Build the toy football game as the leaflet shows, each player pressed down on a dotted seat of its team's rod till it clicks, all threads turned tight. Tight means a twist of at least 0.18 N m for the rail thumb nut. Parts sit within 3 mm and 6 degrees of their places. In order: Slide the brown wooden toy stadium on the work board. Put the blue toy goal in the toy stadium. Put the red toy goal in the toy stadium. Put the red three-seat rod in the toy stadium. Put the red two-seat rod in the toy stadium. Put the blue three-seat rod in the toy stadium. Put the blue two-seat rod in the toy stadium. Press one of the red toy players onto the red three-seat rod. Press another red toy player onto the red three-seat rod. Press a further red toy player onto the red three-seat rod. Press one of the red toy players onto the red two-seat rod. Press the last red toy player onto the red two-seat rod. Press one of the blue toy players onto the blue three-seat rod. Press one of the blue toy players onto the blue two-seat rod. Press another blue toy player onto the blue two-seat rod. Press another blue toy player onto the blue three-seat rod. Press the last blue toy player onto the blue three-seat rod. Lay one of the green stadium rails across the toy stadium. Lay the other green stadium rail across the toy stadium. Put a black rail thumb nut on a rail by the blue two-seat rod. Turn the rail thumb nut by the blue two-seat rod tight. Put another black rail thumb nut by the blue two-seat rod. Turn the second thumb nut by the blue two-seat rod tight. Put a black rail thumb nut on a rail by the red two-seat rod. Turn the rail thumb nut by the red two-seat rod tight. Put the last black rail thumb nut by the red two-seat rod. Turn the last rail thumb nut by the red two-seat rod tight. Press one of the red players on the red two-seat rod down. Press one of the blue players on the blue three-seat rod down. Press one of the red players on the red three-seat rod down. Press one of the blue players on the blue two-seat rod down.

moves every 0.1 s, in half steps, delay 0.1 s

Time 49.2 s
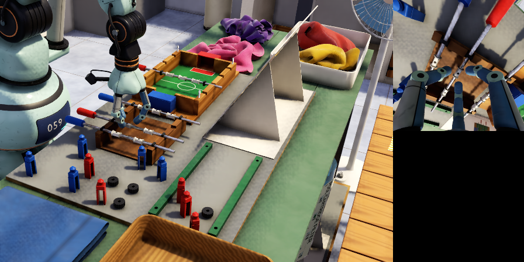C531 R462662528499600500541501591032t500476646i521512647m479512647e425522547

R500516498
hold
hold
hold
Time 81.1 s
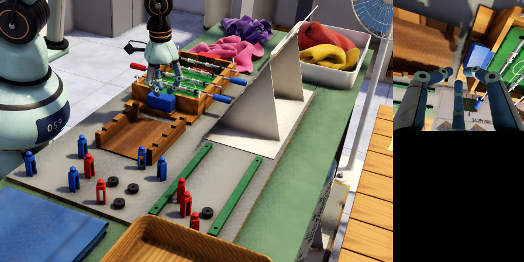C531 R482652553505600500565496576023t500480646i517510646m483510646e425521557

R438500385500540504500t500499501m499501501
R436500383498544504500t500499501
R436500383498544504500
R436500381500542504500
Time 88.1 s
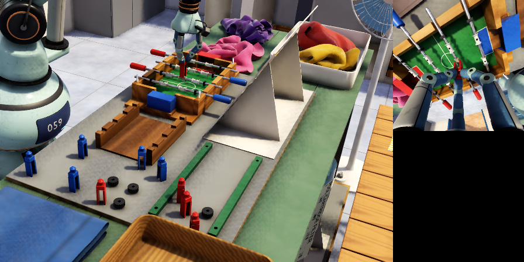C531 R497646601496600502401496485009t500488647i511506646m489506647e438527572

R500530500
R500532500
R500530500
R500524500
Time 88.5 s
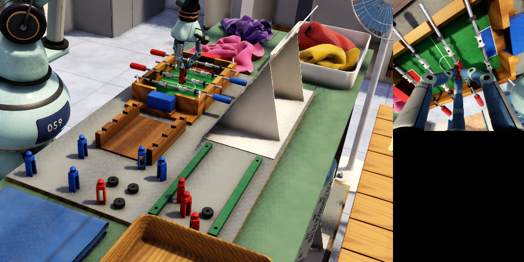C531 R497653601496600502401496485009t500488647i511506646m489506647e442530573

R500518500
R500516500
R500516500
Rt500510495i487493493
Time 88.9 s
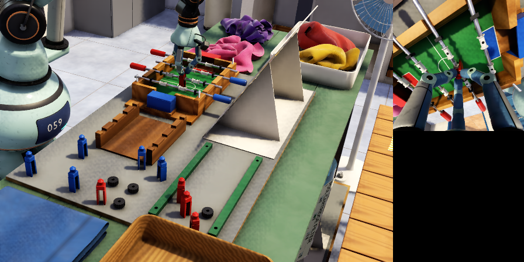C531 R497656601496600502401497485008t500488647i510506646m489506647e444532574

Rt500512494i486492492m516492491
R500506500t500513493i485491491m517491489
R500500500i484491491m518490489
R500498500
R500496500t500513493i484490490
R500494500
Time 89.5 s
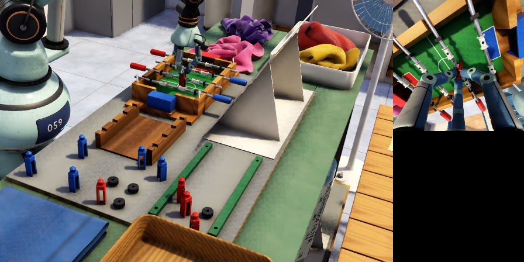C531 R497656601496600502401496485008t500488647i510506646m489506647e444531574

hold
hold
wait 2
R500504502500502500500
R500508502500506500500
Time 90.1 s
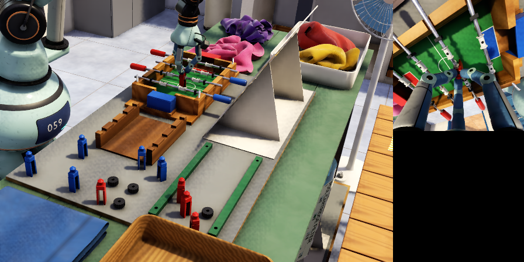C531 R497655601496600502401497485008t500489646i510506646m489506647e443531574

R500508500
R500504500
hold
hold
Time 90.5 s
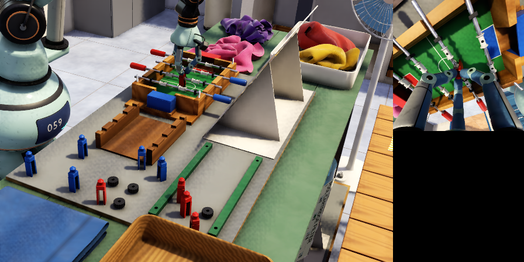C531 R497656601496600502401497488008t500488647i510506646m489506647e444531574

Rt500507497i491495496m509495495
Rt500499500i499500500m501500500
Rt500498500i502501500m498501500
Rt500496500i504502500m496502500
Rt500494500i505503500m494503500
Rt500494500i506504500m495503499
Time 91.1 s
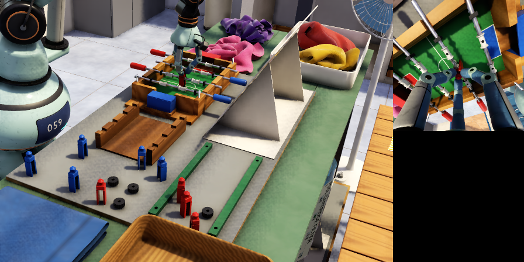C531 R497656601496600502401497488013t500486647i512507646m487507647e444532574

Ri503502501m498502500
Rt500499500m500501500
Ri499500500
Rt500501500
hold
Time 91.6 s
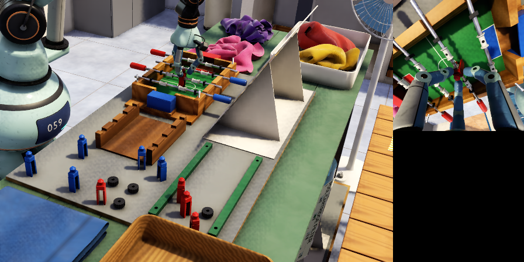C531 R497657601496600502401497488022t500481647i516510646m483510647e444532574

hold
R500474498t500499500i501500500m499500500
R501452490500504500500
R499460452500520500500
R500478410500536500500t500499500
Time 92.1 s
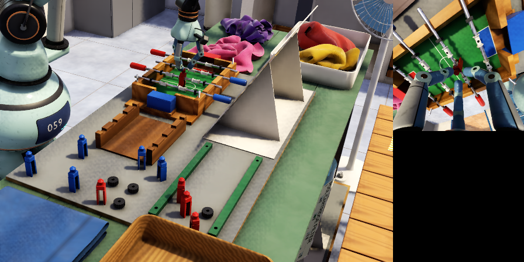C531 R498650599497600502400497491023t500480647i517510646m483510647e441529573

R502490384500550500500
R501496378498558500500
R501498376498568500500
R501498374498574500500
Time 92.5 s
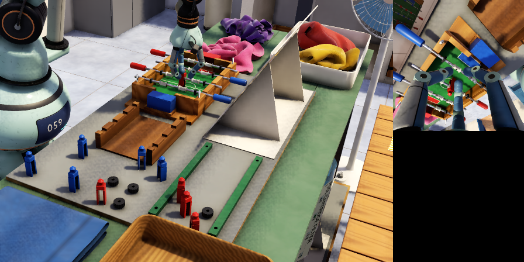C531 R498648575498600503404497529024t500480647i517510646m483510647e436526563

R501500374496580500500
R501502374496584502500
R501502374496588502500
R503500374496592500500
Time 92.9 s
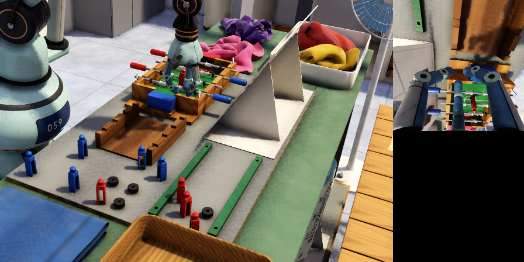C531 R498648548499600503438497578024t500480647i517510646m482510647e435526555

R503500374496592500500
R501502374498592502500
R501502374498590502500
R503502376496586502500
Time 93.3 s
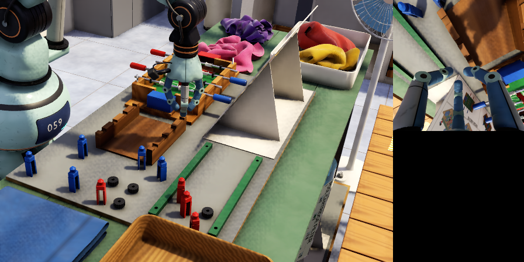C531 R498648520500600502502498600024t500480647i517510646m482510647e436528546

R503500376496584502500
R503502376498582502500
R503504378498574502500
R501508376498568502500
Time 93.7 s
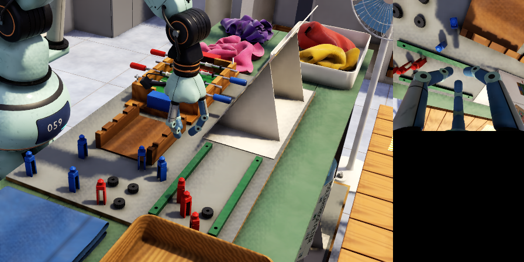C531 R499648493500600501560500580024t500480647i517510646m482510647e440534535

R500514382498558500500
R502520394498548500500
R501530424498534500500
R501536458498520500500
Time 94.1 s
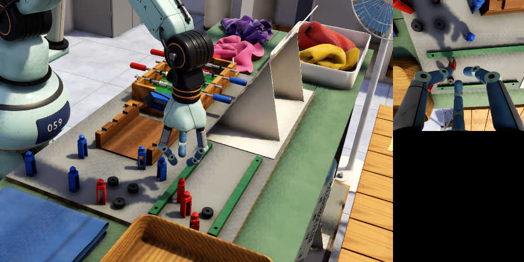C531 R499652469499600501587501549024t500480647i517510646m482510647e444544522

R501524482
hold
R500500500500500500500
hold
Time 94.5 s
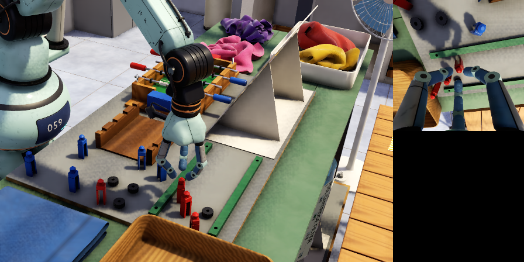C531 R499656466499600500590501544024t500480647i517510646m482510647e446549518

hold
R502514500
R502526500500502500500
R502528502
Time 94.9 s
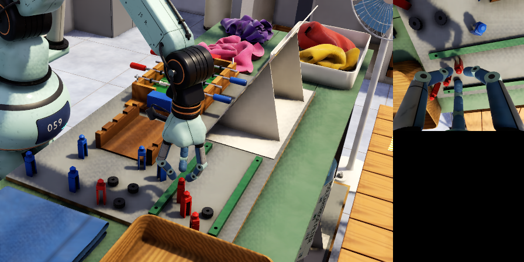C531 R499659466499600501590501544024t500480647i517510646m482510647e446550517

R500522502498502500500
R500514500
hold
hold
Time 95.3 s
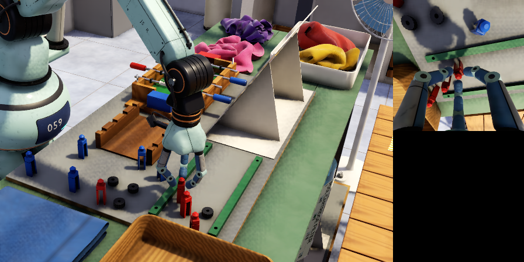C531 R499662466499600500590501543024t500480647i517510646m482510647e447551517

hold
Rt500505500i496498500m505497500
hold
Rt500505500i496498500m505497500
Rt500505500i496498500m506497499
Rt500505500i496498500m506497499
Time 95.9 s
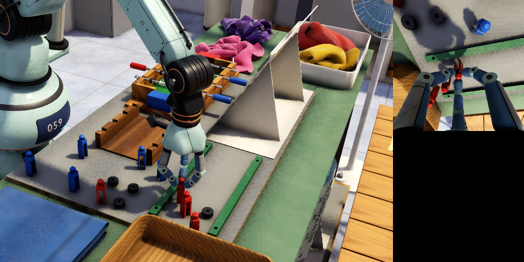C531 R499662466499600500590501543015t500484647i514508647m487507647e447551517

Rt500500499i498499500m501500499
Rt500505497i494496496m507496496
Rt500506496i493496495m508495495
Ri493496496
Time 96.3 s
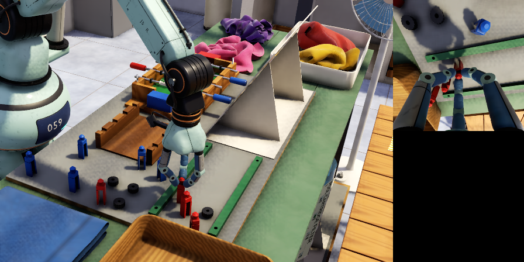C531 R499662466499600500590501543012t500486646i512507647m489507647e447551517

R500500500t500507497i493496496m509495495
Rt500507497i492495496m510494495
Rt500508497i491494495m511494494
Rt500509496i490494494m512493493
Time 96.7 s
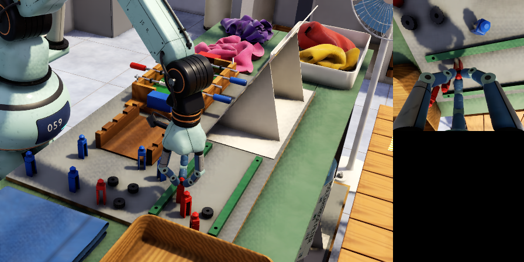C531 R499662466499600500590501543010t500487646i511507646m489506646e447551517

hold
hold
R500478500
R500454504
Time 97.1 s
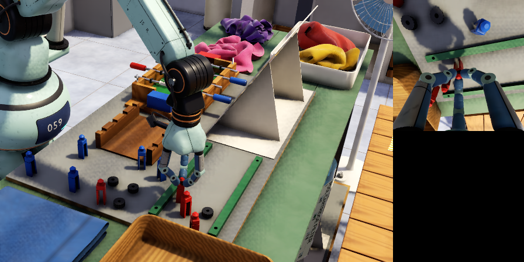C531 R499661466499600500590501543009t500488646i510507645m490507646e447551517

R501426518500502498500
R501410538500504498500
R503414570500506500500
R507432599502508500500t500510496i490494495m514491492
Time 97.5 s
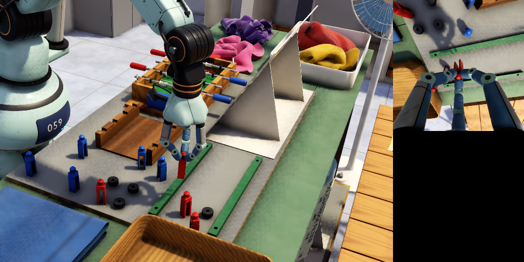C531 R500645472500600499591500541009t500488646i510507645m490507646e443543522

R508456615502508500500t500511494i488493493m515490490
R509474625500508500500t500512494i487492493m517489489
R509488629500510500500
R509496629502510500500i487491492
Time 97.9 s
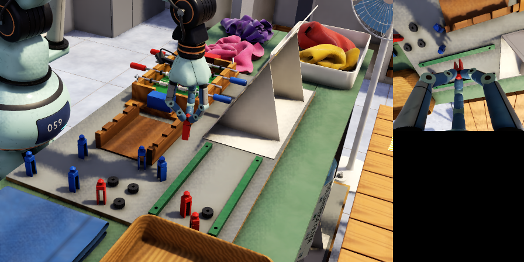C531 R502636497501600499594500535008t500488646i510507646m490507647e437531536

R509500629502510500500
R509500631502510500500
R507500631502510500500
R509500629502510498500
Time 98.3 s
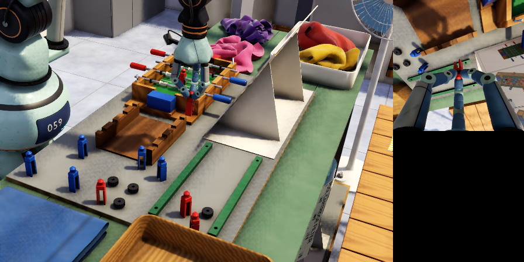C531 R503636525501600499596500528008t500488646i510507646m490507647e433526547

R509502629502510498500
R509502629502510500500
R511500631502510500500
R509502633502510498500
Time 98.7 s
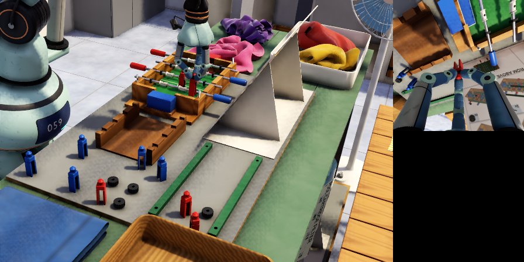C531 R505636553501600498598499520008t500488646i510507646m490507647e432524556

R509504629500508498500
R509506631500508500500
R509514627502508500500
R510522611
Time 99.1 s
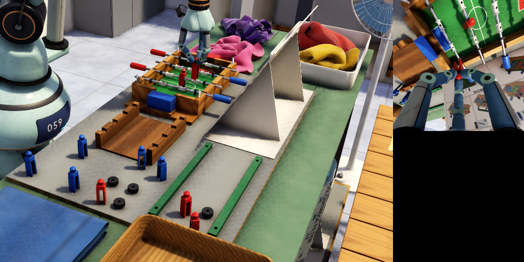C531 R507637581502600497599499514008t500488646i510507646m490507647e435525564

R506534579502504500500
R503540542i488492493m518489488
R503528516t500510495i490493495m516491490
Rt500508496i492495496m513492491
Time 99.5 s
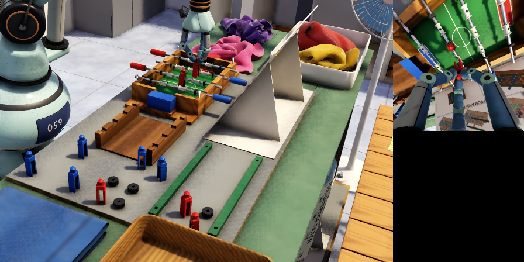C531 R508644596501600497599499511008t500488646i510507646m490507647e441529571

R500500500
hold
R500500500502502498500
R500502500502508498500
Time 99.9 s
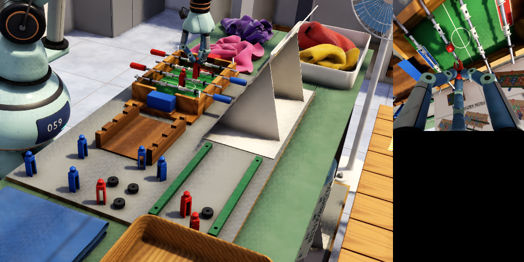C531 R508644596502600498599498511009t500488646i510507646m490507647e441529572

R498504500502516498500
R498504500502518498500
R498504500504516498500
R500510500502510498500
